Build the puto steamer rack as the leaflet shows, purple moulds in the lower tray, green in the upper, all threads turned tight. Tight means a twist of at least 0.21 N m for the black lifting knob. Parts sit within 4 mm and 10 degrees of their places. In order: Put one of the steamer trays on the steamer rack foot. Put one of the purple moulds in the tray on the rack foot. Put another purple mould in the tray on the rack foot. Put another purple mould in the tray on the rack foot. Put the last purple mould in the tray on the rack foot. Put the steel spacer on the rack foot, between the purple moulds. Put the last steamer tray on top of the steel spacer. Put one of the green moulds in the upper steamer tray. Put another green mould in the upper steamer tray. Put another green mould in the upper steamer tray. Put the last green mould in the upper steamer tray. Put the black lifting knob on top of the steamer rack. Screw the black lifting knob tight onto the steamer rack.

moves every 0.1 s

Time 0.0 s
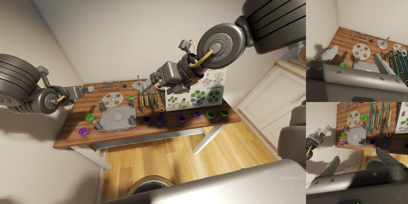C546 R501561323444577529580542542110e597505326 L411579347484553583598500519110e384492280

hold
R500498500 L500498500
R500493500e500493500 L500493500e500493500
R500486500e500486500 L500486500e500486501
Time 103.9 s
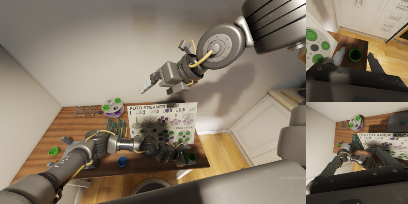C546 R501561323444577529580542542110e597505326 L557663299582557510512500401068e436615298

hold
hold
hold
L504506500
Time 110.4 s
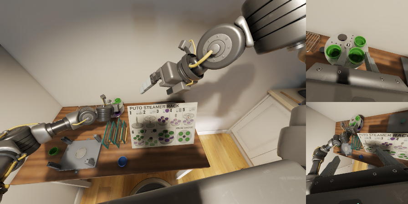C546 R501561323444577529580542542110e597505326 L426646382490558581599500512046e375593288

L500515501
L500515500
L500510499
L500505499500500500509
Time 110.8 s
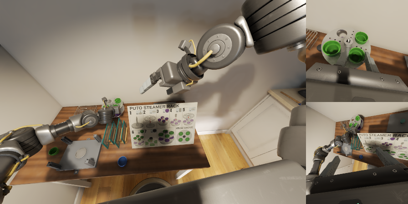C546 R501561323444577529580542542110e597505326 L426651382490558581599500512046e377595288

hold
hold
hold
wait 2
L500491500
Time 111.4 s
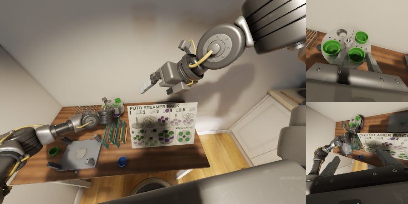C546 R501561323444577529580542542110e597505326 L426651382490558581599500512055e377595288

L500482500
L497471497
L491467492500501500500
L479471482500502500500
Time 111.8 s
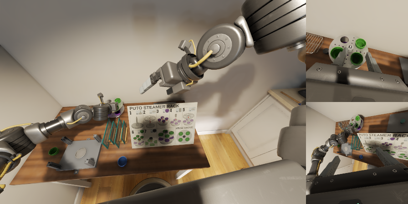C547 R501561323444577529580542542110e596506326 L423639380491558581599500511055e373592287

L469482472500502500513
L462487465500502500500
L459490463500502500500
L458492463500502500500
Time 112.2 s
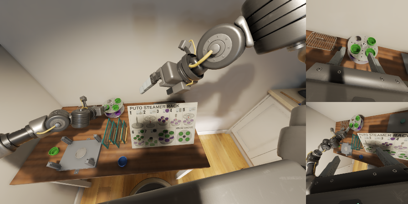C546 R501561323444577529580542543110e597506326 L407633365493558582600501508068e358586272

L459493463500502500500
L459495463500502500500
L459496463500502499500
L458498463500503499500
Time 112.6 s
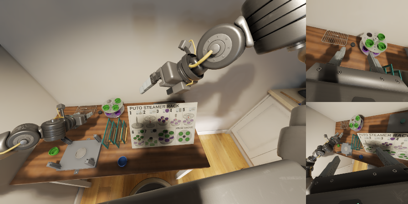C546 R501561323444577529580542542110e597506326 L390631349496558582600500505068e346577249

L458499463
L459503463500502500500
L460506463500502500500
L460511464500502500500
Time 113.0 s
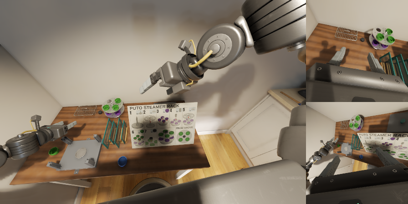C546 R501561323444577529580542543110e597506326 L372633333499558582600500502068e341567228

L460516464501502500500
L461521465501503500500
L463525467
L464529468500502500500
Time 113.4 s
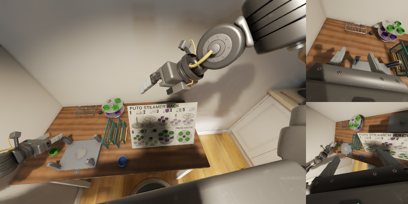C546 R501561323444577529580542543110e597506326 L355642318502557582600500498068e341560217

L466532470500502501500
L469534472500502501500
L473534475500502500500
L480531482
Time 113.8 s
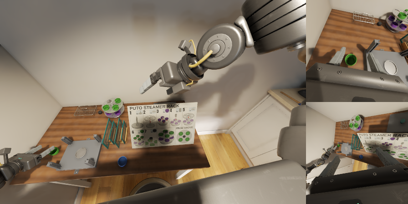C546 R501561323444577529580542543110e597506326 L343657306505557582600500495068e341562215

L488525489
L496516495
L499508499
hold
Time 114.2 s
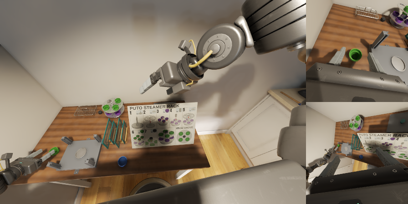C546 R501561323444577529580542542110e597505326 L341663304504557582600500495068e342567217

hold
hold
hold
L500506505500501500500
L501513509e501511512
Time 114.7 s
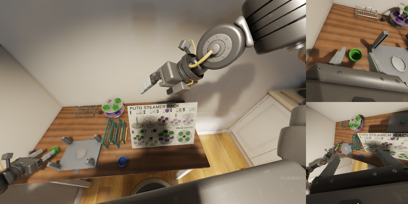C546 R501561323444577529580542543110e597506326 L341664305505557582600500494068e342569218

L501519511e502515515
L501520510e503517514
L501515505499500500500e503514507
L500507502
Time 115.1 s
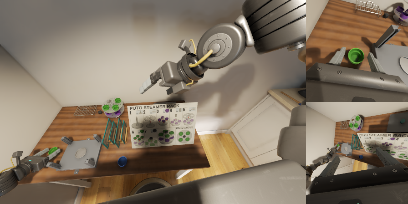C547 R501561323444577529580542542110e597505326 L341671308505557582600500494068e343575223

hold
hold
L500500500500500500477
hold
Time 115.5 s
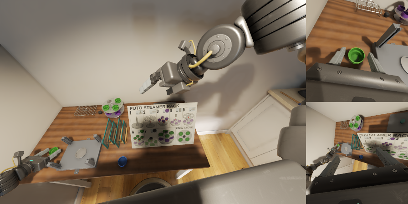C546 R501561323444577529580542542110e597506326 L341672309505558582600500494065e343576223

hold
hold
L500498499
L500494500500499500500
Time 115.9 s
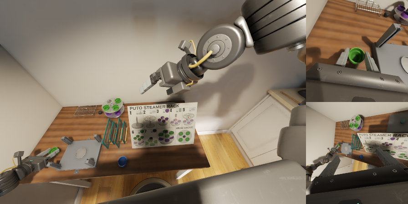C546 R501561323444577529580542542110e597506326 L341672308505558582600500494046e343576223

L500488500500498500500
L500481501500495500500
L499475502500492500500
L499469505500489500500
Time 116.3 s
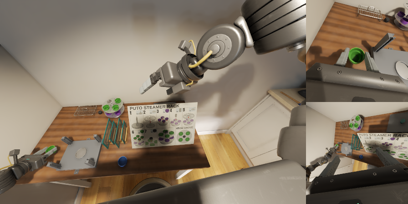C546 R501561323444577529580542542110e597506326 L341664309499558582600500501046e342570220

L501465509500486500500
L503463516500484500500
L505464523500483500500
L507469530500482500500
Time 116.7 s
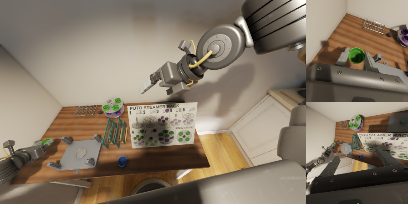C546 R501561323444577529580542542110e597506326 L342649316480558579597500524046e341563218

L509476535500482500500
L509479536500483500500
L509479535500483500500
L507479529500485501500
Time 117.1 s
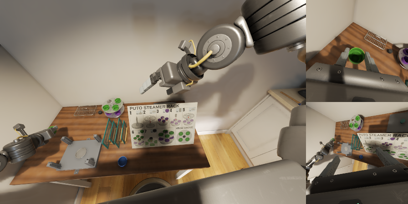C546 R501561323444577529580542542110e597505326 L345639330461558572588500548046e341569228

L506480523500487501500
L504484515500490500500e503502527
L503488510500493500500e503500522
L501493505499496500500e502501513
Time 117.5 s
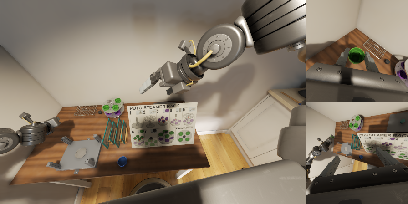C546 R501561323444577529580542542110e596505326 L347632338450557565579500561046e342570240

L500497502
L500500500500499500500
hold
hold
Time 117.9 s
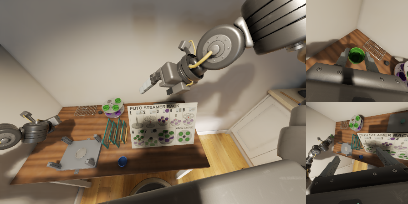C546 R501561323444577529580542542110e597506326 L347632338449557564578500562046e343571241

hold
B500500496
B500500485
B500500468
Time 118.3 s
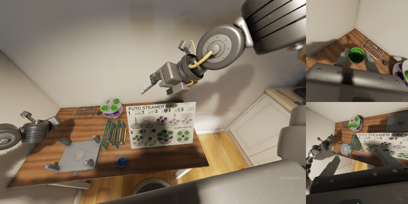C546 R501561323444577529580542542110e596506328 L348632338449557564578500562046e343571239

R502500500e504492493 L502499502 B500500451
Re505490491 B500500440
L503498502 B500500434
R502500500 B500500433
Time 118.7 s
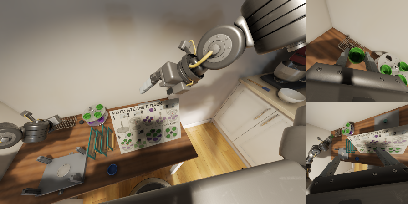C547 R501561323444577529580542542110e595503326 L348631339449557564578500562046e342571238

Re502497497 B500500436
B500500442
B500500454
Re498503502 L500500498 B500500470
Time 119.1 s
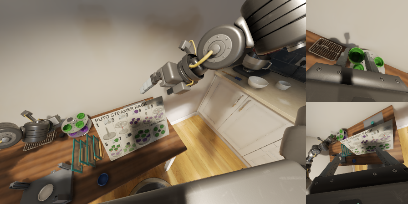C546 R502561323444577529580542542110e597502324 L348631339449557564578500562046e343572240

R499499499e497506505 L499500498 B500500487
Re494512510 L497501498
R497500499
hold
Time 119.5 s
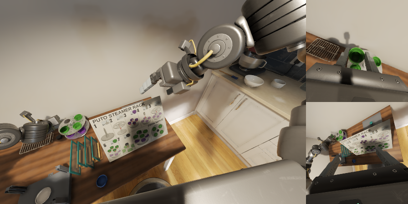C546 R501561323444577529580542542110e597506326 L347632339449557564578500562046e343571241

L501499500
hold
hold
hold
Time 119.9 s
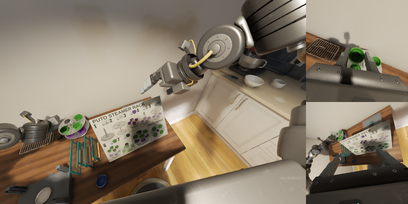C546 R501561323444577529580542542110e596506326 L347631338449557564578500562046e343571241

hold
L500505506
L501510514
L501516523
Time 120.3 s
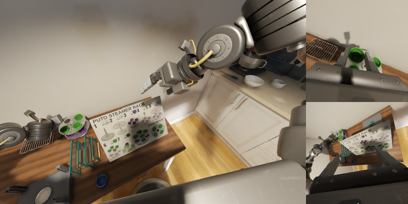C546 R501561323444577529580542542110e597506326 L347634343449557564578500562046e344573244

L501520528
L500522525
L500519517
L500512507
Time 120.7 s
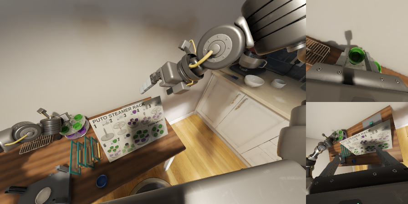C547 R501561323444577529580542542110e597506326 L347643352449557564578500562046e347579251

L501506501
L501502499
hold
L500500500
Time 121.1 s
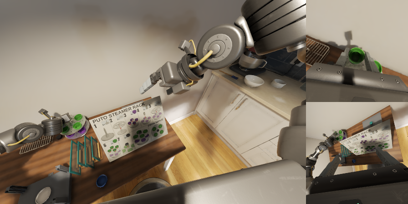C546 R501561323444577529580542543110e597506326 L347644352449557564578500562046e348580252

hold
L500500500
hold
L500501500
L499506500
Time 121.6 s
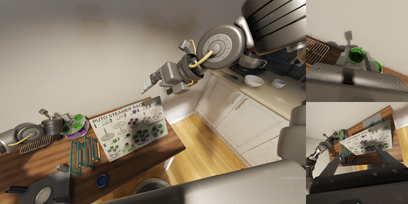C546 R501561323444577529580542542110e597506326 L347644352449557564578500562046e348580252

L499511501
L499514501
L499514500
L500510500
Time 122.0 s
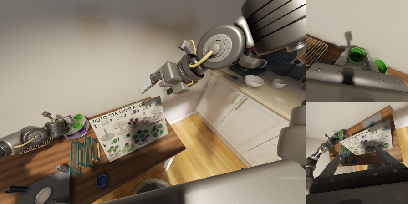C546 R501561323444577529580542542110e597506326 L347650352449557564578500562046e349582253

L501505500500500500508
hold
hold
hold
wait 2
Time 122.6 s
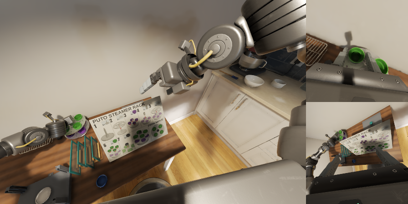C546 R501561323444577529580542542110e597506326 L347651352449557564578500562054e349583254

L500493499
L500486500
L500481500499503499500
L501479500497507498500
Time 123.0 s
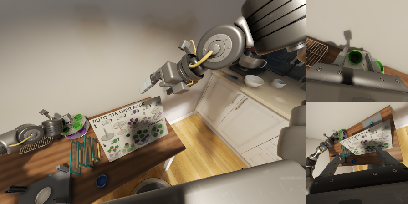C546 R501561323444577529580542542110e597506326 L347645352451559565580500560054e348581252

L501478499494511496500
L500480498492514495500
L497481495491516495500
L494484491491516496500
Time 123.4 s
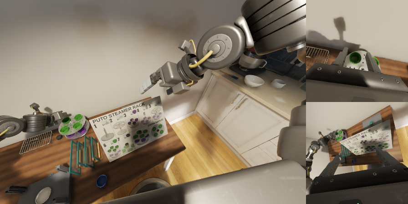C546 R501561323444577529580542542110e597506326 L347637350469569566591501542054e344573248

L492487488490516496500
L491491487490517496500
L489494487490517497500
L487497485490517498500
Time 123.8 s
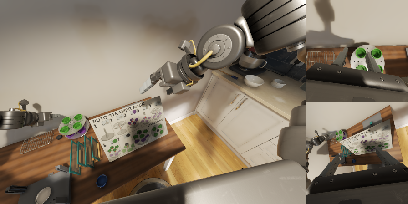C546 R501561323444577529580542542110e597506326 L342633345489579560598501518054e342566243

L488501485490516498500
L487505485490516499500
L489511486490517500500
L491515488490517501500
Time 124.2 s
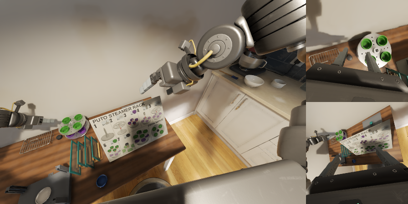C546 R501561323444577529580542542110e597506326 L337636338503587549600500493054e342564244

L493519490490516501500
L494520491490516502500
L496521492490516503500
L496521493490516504500
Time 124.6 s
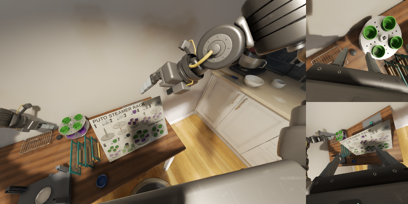C546 R501561323444577529580542542110e597506326 L335645335511593534595500469054e345565253

L497521494490516504500
L497521495490517504500
L498521496491517505500
L498521497492516506500
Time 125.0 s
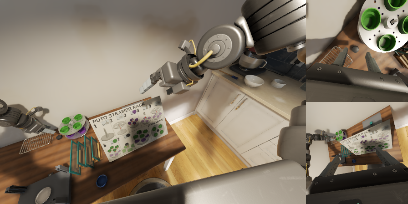C546 R501561323444577529580542542110e597506326 L334654332511598518584500446054e350567266

L498522496492516507500
L498521496492516507500
L498520497492515507500
L498519498494514506500
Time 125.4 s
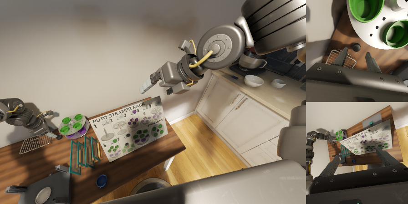C546 R501561323444577529580542542110e597506326 L333663331504600504569500428054e357570278

L499516499496511505500
L499512499497507504500
L499508499498503502500
L500505500
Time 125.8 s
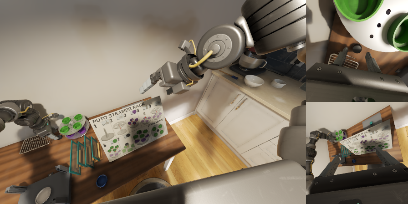C546 R501561323444577529580542542110e597506326 L332668331500600500563500422054e361573283

L500503500
hold
hold
hold
L500506499
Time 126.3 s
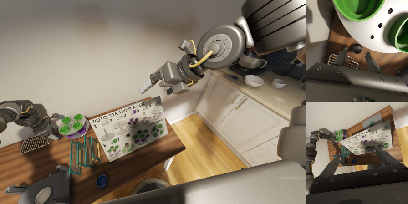C546 R501561323444577529580542542110e597506326 L332669331500600500563500422054e362574283

L500513499
L500518500
L500519500e510511508
L501514500
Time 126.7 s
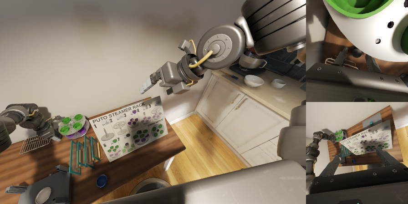C546 R501561323444577529580542542110e597506326 L332676331500600500563500422054e366578286

L500506500
hold
L500500500
L500500500
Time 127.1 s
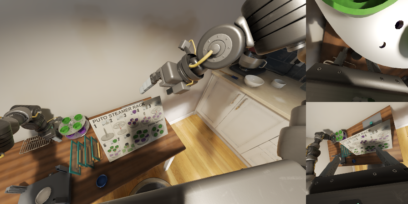C546 R501561323444577529580542542110e597506326 L332677331500600500563500422054e366579287

L500500500500501500467
hold
L500500500500500500500
hold
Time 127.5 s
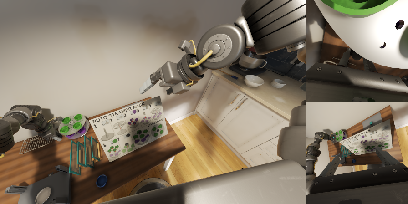C546 R501561323444577529580542542110e597506326 L332677331500600500562500422032e367579287

hold
hold
L500496500
L500490500500498500500
